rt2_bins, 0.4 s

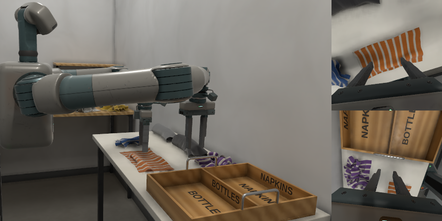R 624 -250 132, 0 1 -100, -100 0 0, 45. L 513 19 65, -1 1 -100, -20 -98 0, 102. Base. Camera 47 -1274 445, 40 90 -16, 92 -40 4

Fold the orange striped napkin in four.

0 146 115 128 127 128 128 171 130 121 111 129 127 145 52 128 128 128
